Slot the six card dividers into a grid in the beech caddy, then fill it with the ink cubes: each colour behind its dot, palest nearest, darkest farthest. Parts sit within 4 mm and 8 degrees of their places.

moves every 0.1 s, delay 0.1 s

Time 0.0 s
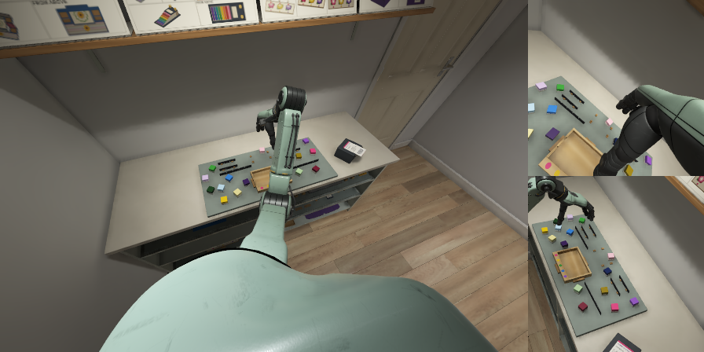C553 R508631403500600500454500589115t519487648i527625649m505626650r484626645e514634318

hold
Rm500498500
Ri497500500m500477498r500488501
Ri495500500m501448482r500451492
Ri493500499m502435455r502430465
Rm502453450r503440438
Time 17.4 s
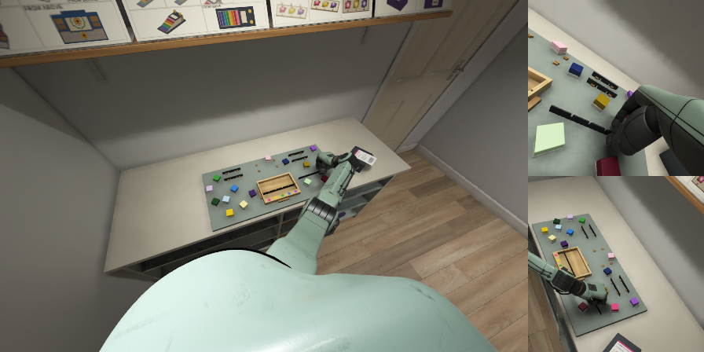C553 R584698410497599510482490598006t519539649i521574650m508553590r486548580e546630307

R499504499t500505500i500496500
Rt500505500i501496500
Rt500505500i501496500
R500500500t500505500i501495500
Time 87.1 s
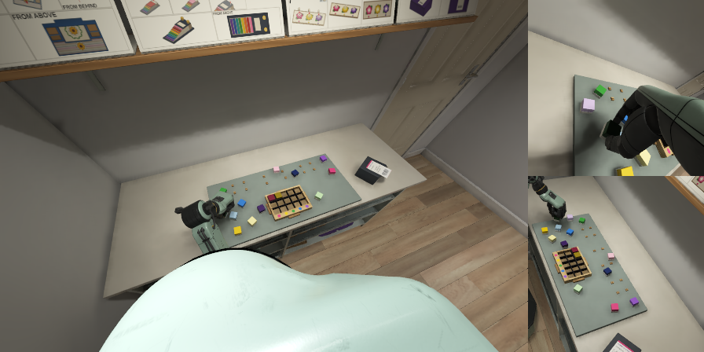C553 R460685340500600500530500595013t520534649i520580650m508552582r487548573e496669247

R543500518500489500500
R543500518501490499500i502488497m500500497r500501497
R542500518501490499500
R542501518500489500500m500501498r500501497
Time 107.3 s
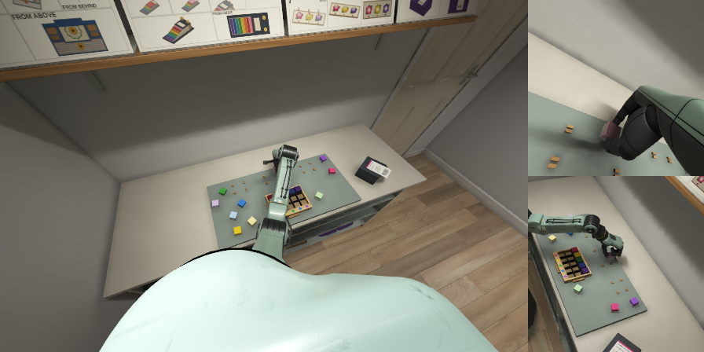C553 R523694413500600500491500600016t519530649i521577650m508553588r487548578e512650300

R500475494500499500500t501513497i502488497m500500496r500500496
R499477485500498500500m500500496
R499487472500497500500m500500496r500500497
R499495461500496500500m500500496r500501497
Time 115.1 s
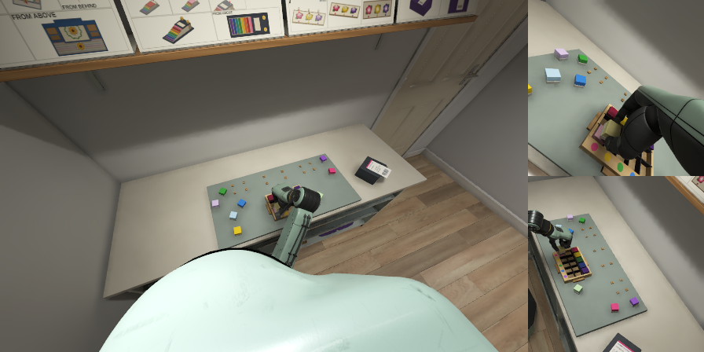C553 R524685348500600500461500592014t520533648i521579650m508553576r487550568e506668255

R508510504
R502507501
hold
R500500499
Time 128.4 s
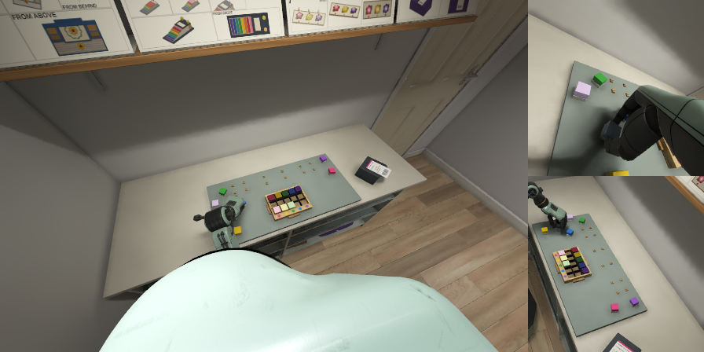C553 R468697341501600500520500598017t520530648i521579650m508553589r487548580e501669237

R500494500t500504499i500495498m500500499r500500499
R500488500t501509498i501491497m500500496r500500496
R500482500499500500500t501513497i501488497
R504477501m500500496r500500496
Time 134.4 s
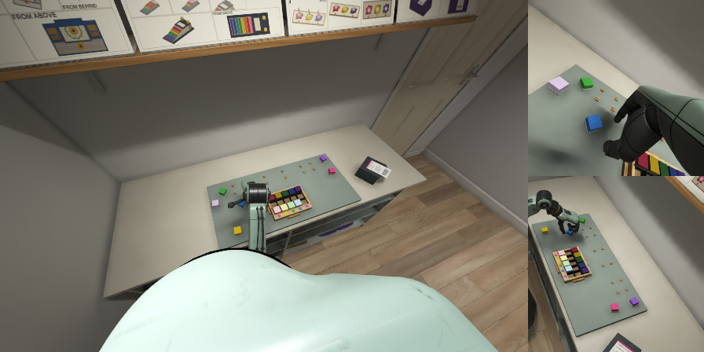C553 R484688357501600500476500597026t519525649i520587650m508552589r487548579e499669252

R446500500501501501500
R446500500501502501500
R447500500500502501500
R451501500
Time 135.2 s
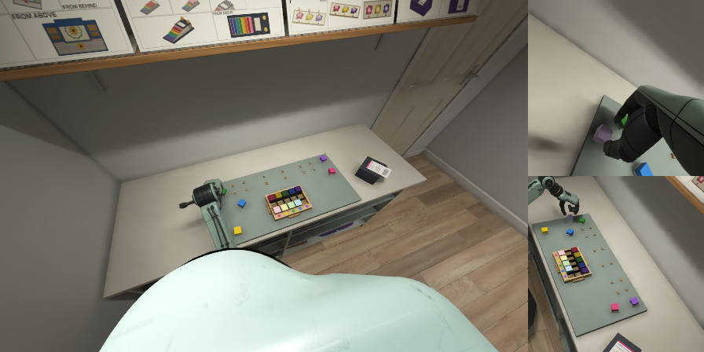C553 R445690357501600500481500598026t519525649i520587650m508552589r487548579e491667258

hold
hold
R501505500
R501509500
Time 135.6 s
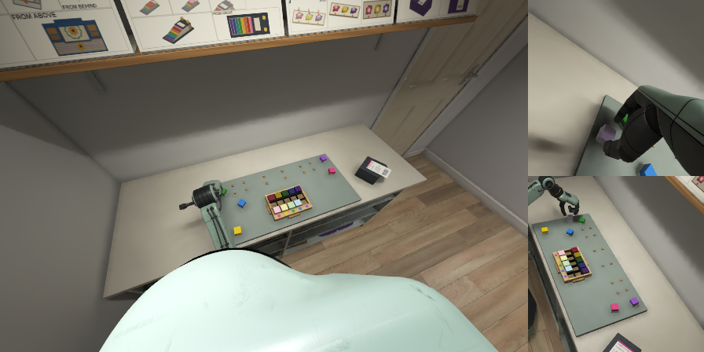C553 R444692357501600500480500598026t519525649i520587650m508552589r487548579e491667258

R501510500
R501508500t500502500i500498500
R500507500t500505500i500495500
R500506500t500505500
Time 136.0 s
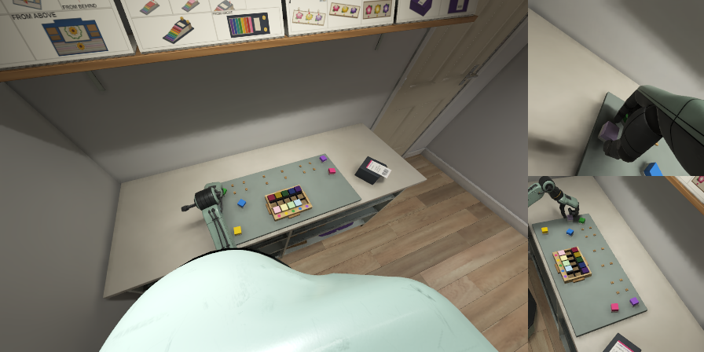C553 R444696357501600500480500598025t519526649i520587650m508552589r487548579e491668257

R500504500t500505500i500495500
Rt500504500i501495500
Rt500504500i501495500
R500499500t500505500i501495500
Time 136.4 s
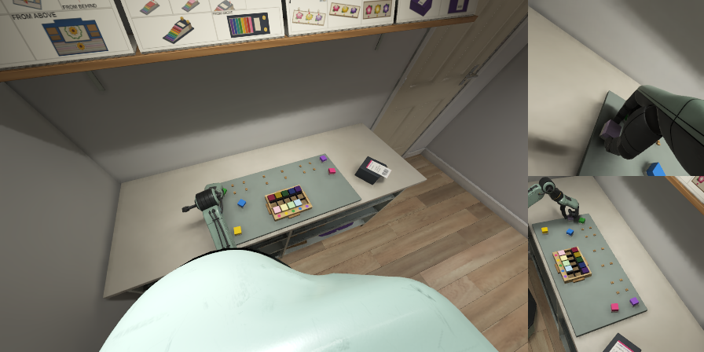C553 R444697357501600500480500598016t519532649i520581650m508552589r487548579e492668256

R500496500t500504499i500496499
R500491500t501508498i501492498m500500497r500501497
R500484500t501512496i501488496m500499496r500500496
R501478500
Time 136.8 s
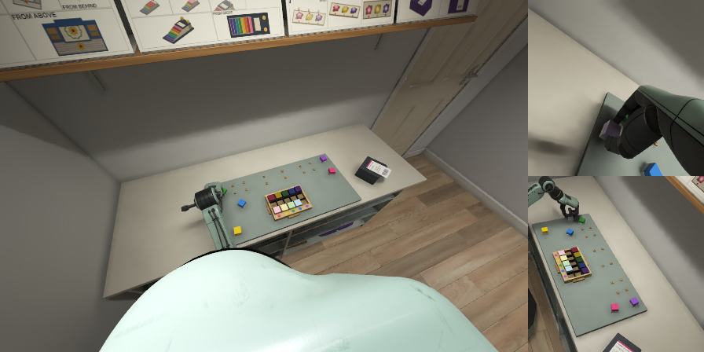C553 R444694357501600500480500598014t520533649i520580650m508553588r487549578e491668257

R508475500t501513497i502487497m500500496r500500497
R518478500m500500496r500500497
R532487501499499500500m500500496r500500497
R544496501499498500500t501513497m500500496r500501497
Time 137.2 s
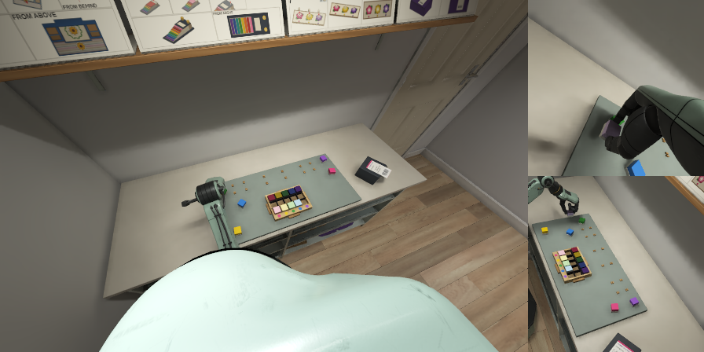C553 R450685357500600501480499598013t520533648i521579650m508552583r487549573e491667259

R551500501500498500500m500500496r500501497
R554500502500498499500
R555500501500498499500m500501497r500501497
R554500501
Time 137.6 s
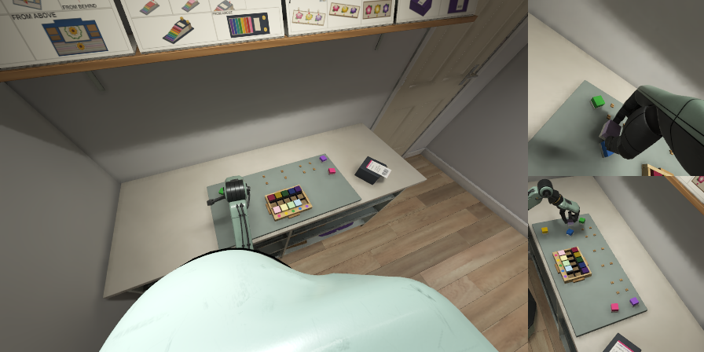C553 R473684358500600500477500597013t519533648i521579650m508552578r487549570e496668256

R555501501500499499500
R555501502500498499500m500501499r500502499
R554500502500498500500
R554500501499498499500
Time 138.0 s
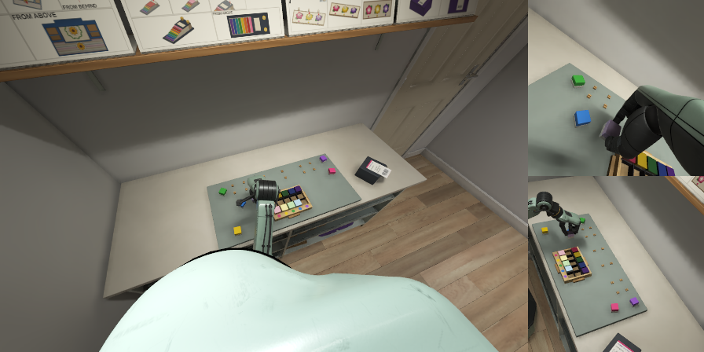C553 R497684359500600501474499597014t519533648i521579650m508554576r487551568e500668255

R555500502500498499500
R555500502500498499500
R555500501
R554500501500499499500
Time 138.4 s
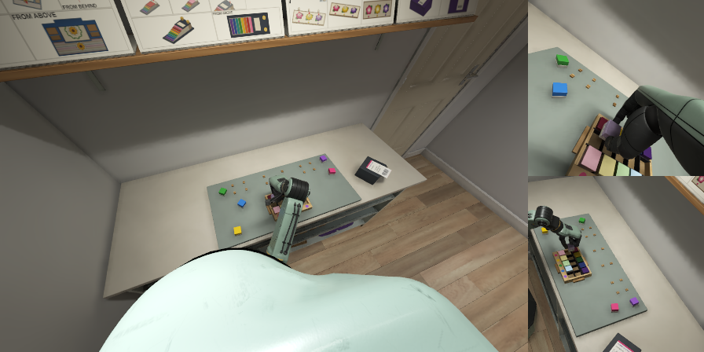C553 R522684359500600501471499596014t519533648i521579650m508554576r487552568e506667260

R554500502500498499500
R554500502499498499500
R549501501
R541502501500499499500
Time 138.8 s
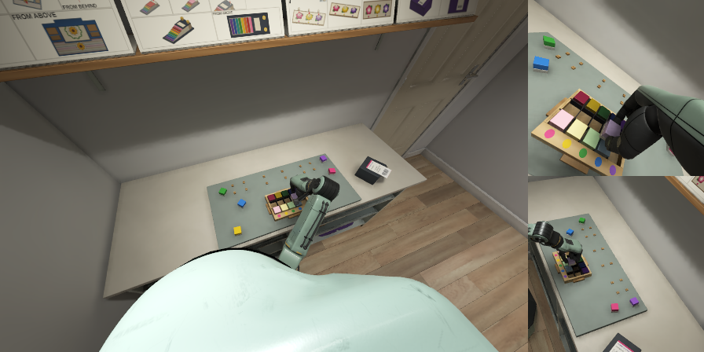C553 R546685360501600500468500595014t519533648i521579650m508554576r487552568e515664267

R526506500
R512510500
R503507500
R500502500500500500500
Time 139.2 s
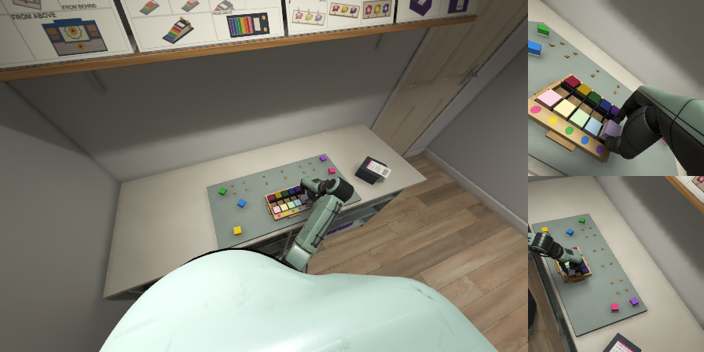C553 R556688360501600500467500595014t519533648i521579650m508554576r487552568e521663270

hold
R500500500t502513497
hold
R500502500500501500500
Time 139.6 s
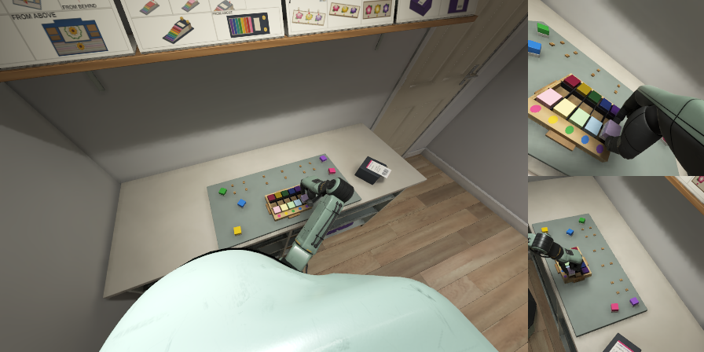C553 R556688360501600500467500595014t520533648i521579650m508554576r487552568e521663270

R501504501
R501505500501501500500
R501505500
R500505500
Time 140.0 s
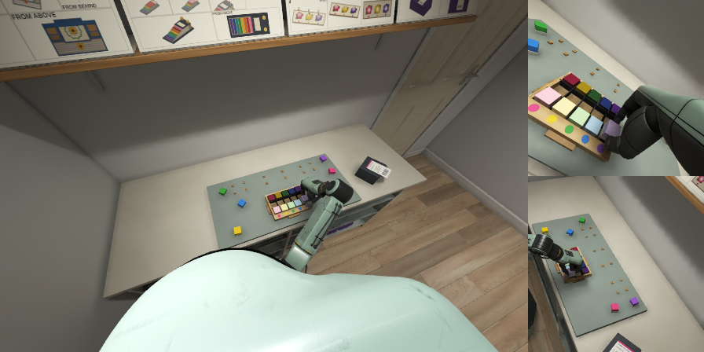C553 R556690360501600501469499595014t520533649i521579650m508554576r487552568e521663269

R500505500
R500505500
R500505500
R500505500
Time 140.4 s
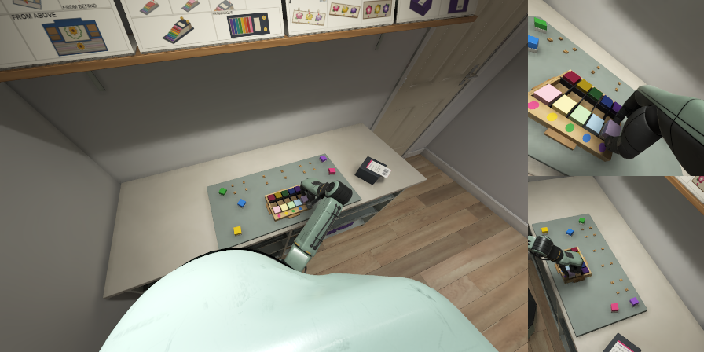C553 R556692360501600501469499595014t520533649i521579650m508554576r487552568e520663269

R500505500t502510498i501491498
R499505500t500503499i500497499
R499504500t500499500i500501500
R500502500
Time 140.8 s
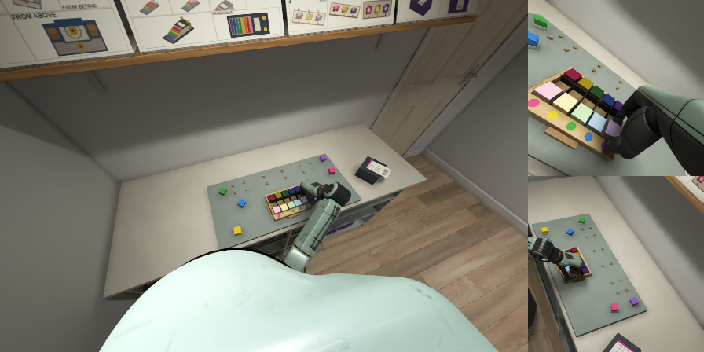C553 R556694360500600501469499595015t520533649i520580650m508554576r487552568e520663268

Rt500499500
Ri500501500
Rt500496500i500502500
Rt499493500i499505499m500499504r500498503
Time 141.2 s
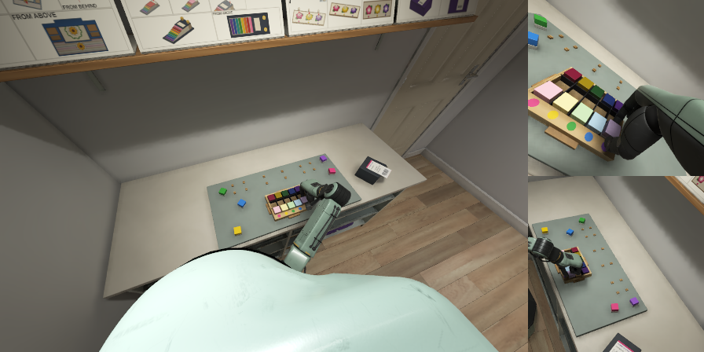C553 R556694360501600501469499595017t520532648i520582650m508554576r487552568e520663268

R500500499t499492500m500499508r500497507
R499493499t499493500i499502500m500498509r500497508
R497485500m499500507r500498507
R488483502500502500500t500501500m500500503r500499505
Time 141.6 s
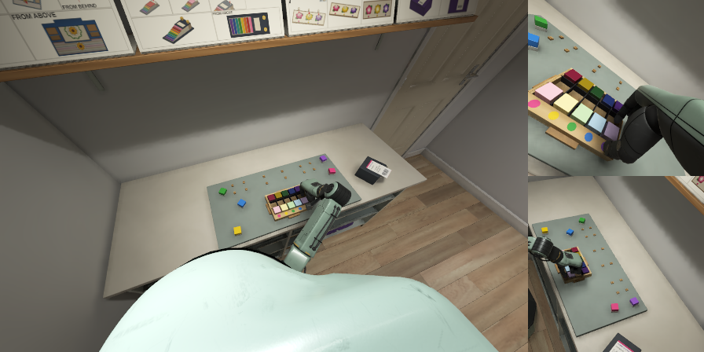C553 R556692360501600501469499595026t519524648i519586650m508552585r487549575e520663268

R477487504499504500500t500501500i500501500m500500503
R464493505499506500500m500500503r500500502
R455498507500508500500
R450500507500508500500
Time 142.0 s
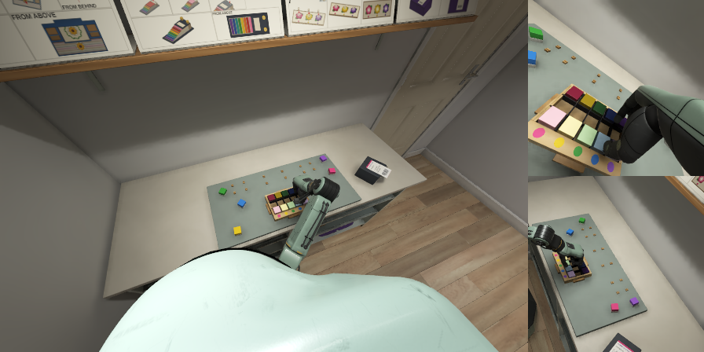C553 R544688362501600500476500597026t519525648i520587650m508552588r487548579e515664267

R449500507500509500500
R449500507501509501500
R449500507501508501500
R449501507500508500500
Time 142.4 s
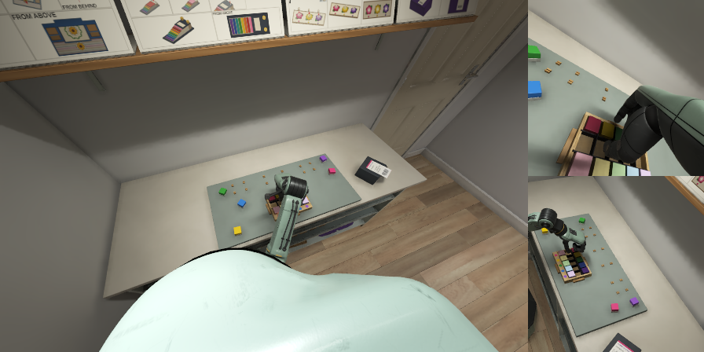C553 R521688365501600500490500599026t519525648i520587650m508552589r487548579e506667262

R449500507500509500500
R449500507500509501500
R449500507501509501500
R450500508501508500500
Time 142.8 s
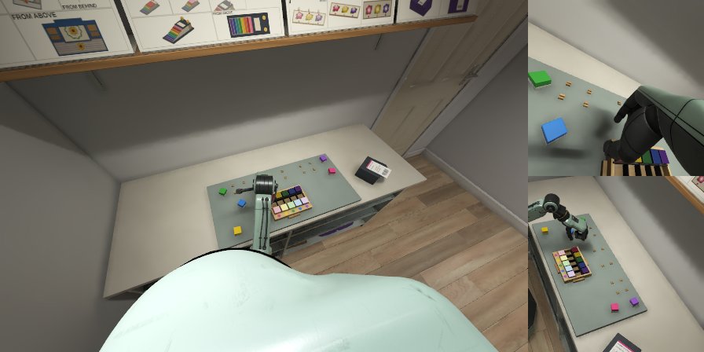C553 R498688368501600500503500600026t519525648i520587650m508552589r487548579e500667260

R449500508500508500500
R449500507500509501500
R449500507500509501500
R449501507500508500500
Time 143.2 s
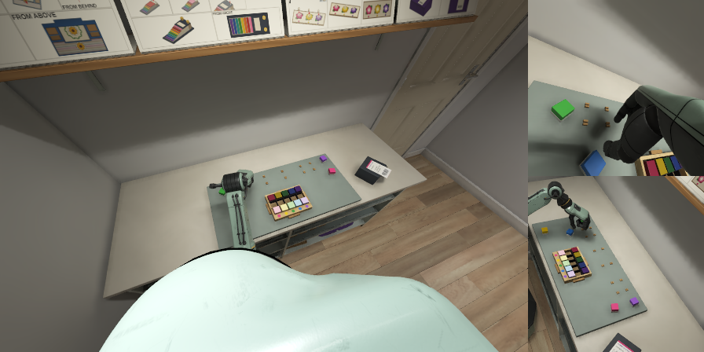C553 R476688372501600500517500599026t519525648i520587650m508552589r487548579e494666264

R451500507500508500500
R456501506500508501500
R463502506500506501500
R477506503500504500500
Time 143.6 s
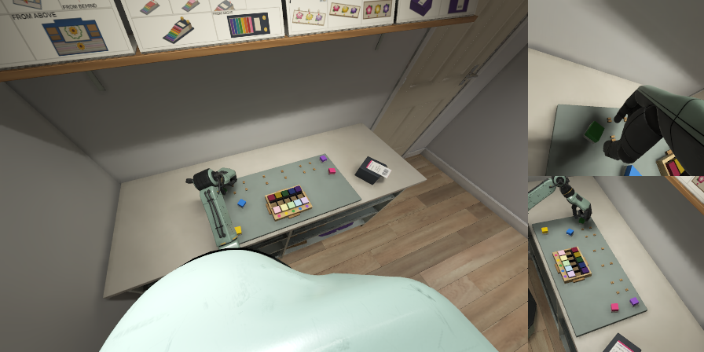C553 R455688375501600500529500596026t519525648i520587650m508552589r487548579e485664271

R490509501
R497507500500500501500
hold
hold
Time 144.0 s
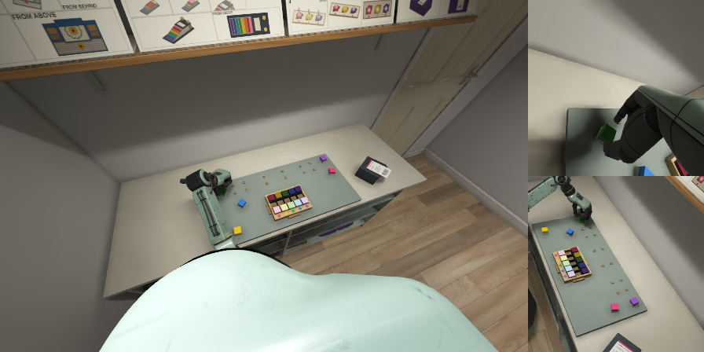C553 R450691375501600500532500595026t519525648i520587650m508552589r487548579e482663273

hold
R500505501
R501509501500501500500
R501510500
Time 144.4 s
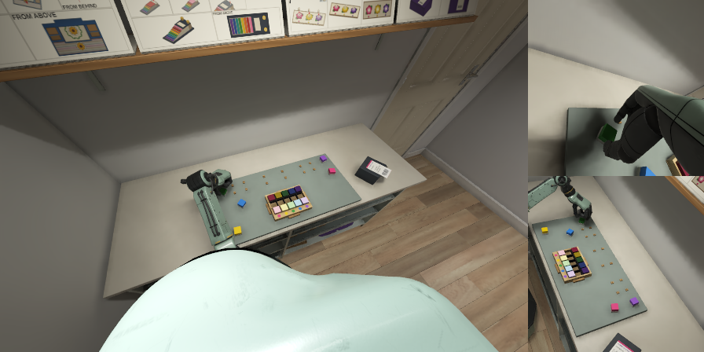C553 R450693375501600500532500595026t519525648i520587650m508552589r487548579e482663273

R500509500t500501500i500498500
R500508500t500504500i500495500
R500506500
Rt500504500i500495500
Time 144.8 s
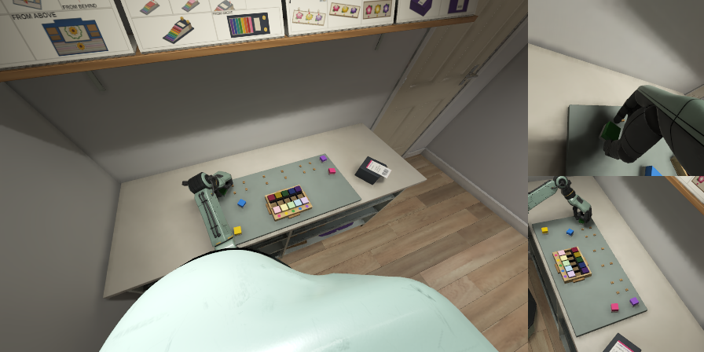C553 R451697376501600500532500595023t519527648i520585650m508552589r487548579e483663272

Rt500503500i501495500
Rt500503500i501495500
Rt500503500i501495500
R500497500t500503500i500498500
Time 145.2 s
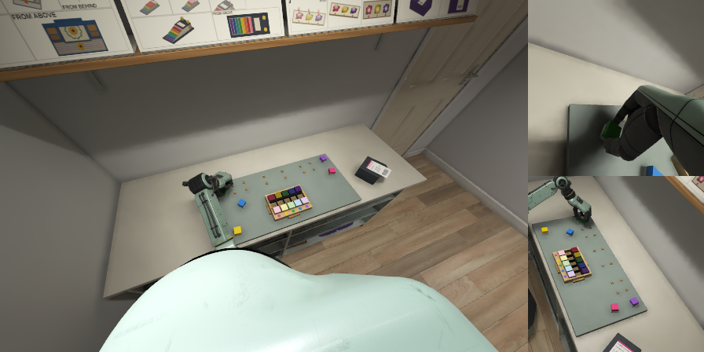C553 R451697376501600500532500595017t520530648i521580650m508552589r487548579e483663272

R500492500i500496499
R500486500t501507498i501491497m500500497r500501497
R501481500t501512497i502487496m500500496r500500496
R504477499i502489497
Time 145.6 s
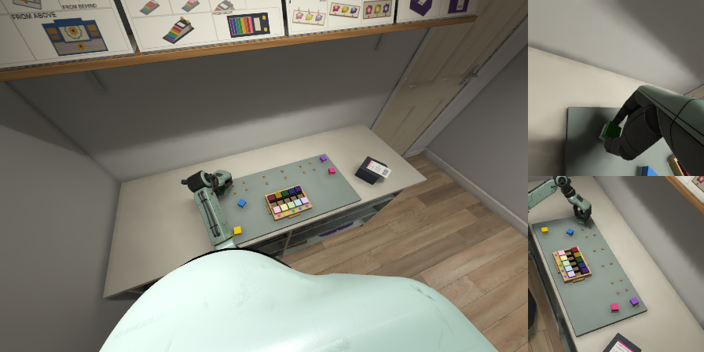C553 R451693375501600500532500595015t520531648i521577650m508552587r487549578e483663273

R508477499500502500500t501513497i501489497m500500496r500500497
R518484498500506500500m500500496r500500497
R529492496500510500500m500500496r500500497
R539498493500513500500m500500496r500501497
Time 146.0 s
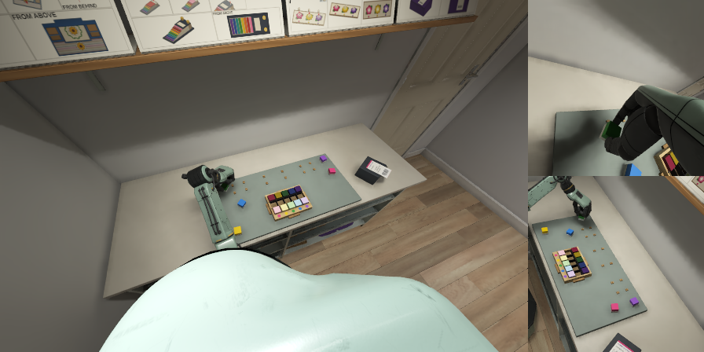C553 R457684375501600500538499592015t520531648i521577649m508552582r487548573e483662274

R547500492500514500500m500500496r500501497
R551501492499515500500
R551500493499516499500m500501497r500501497
R551501492500516499500
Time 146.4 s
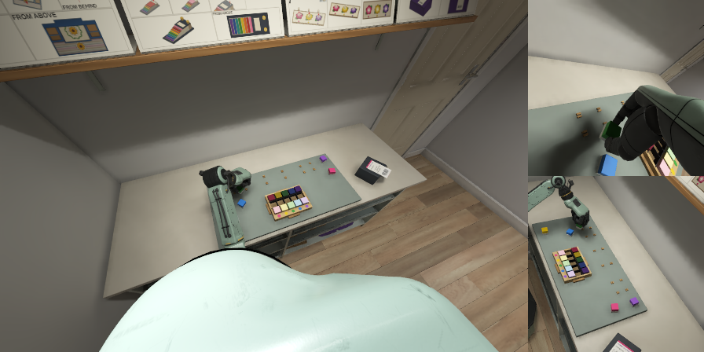C553 R478684371500600500558500582015t520531648i521577649m508552578r487549570e488664271

R550500492500516499500
R550500492500516499500m500501499r499502499
R551500492500516499500
R551501492499516499500
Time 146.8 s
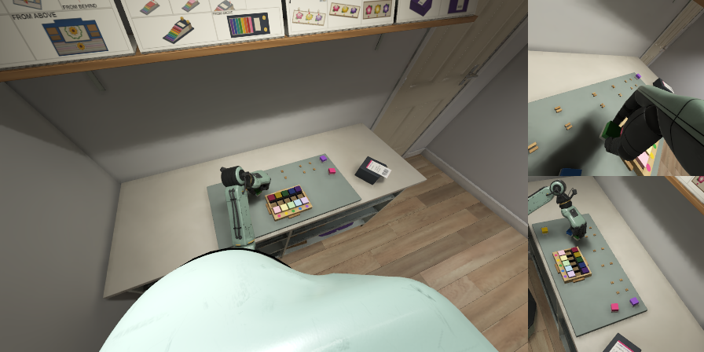C553 R500684368500600500576500565015t520531648i521577649m508554576r486551568e493665269

R551500493500516499500
R550500493500515499500
R548501492500515499500
R541501494500513499500
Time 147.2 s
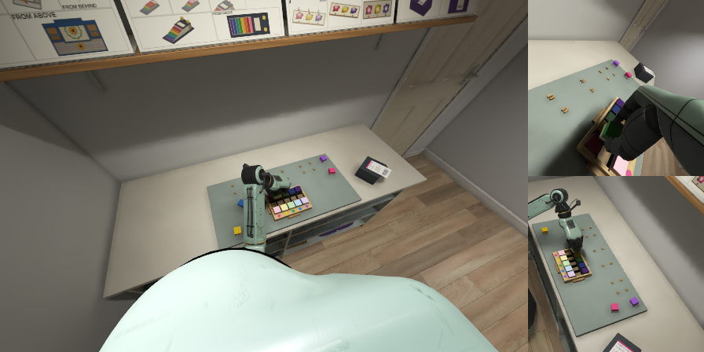C553 R523685364500600500589500545016t520531648i521577649m508554576r486552568e498665269

R531503496500510499500
R518507498500506499500
R508510499
R503507499
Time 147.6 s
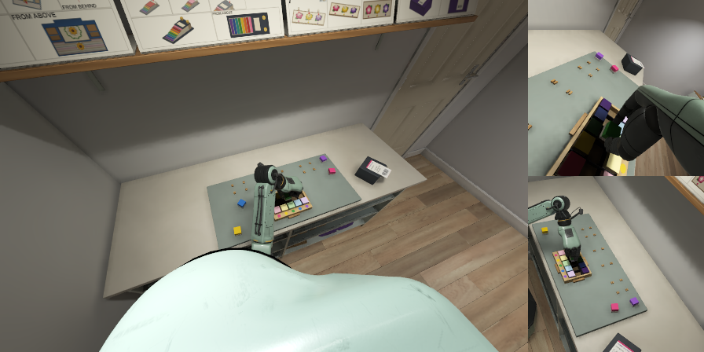C553 R534687362500600500594500533016t520531648i521577649m508554576r486552568e501665270

R500502499500501500500
hold
hold
hold
R501501501500499499500
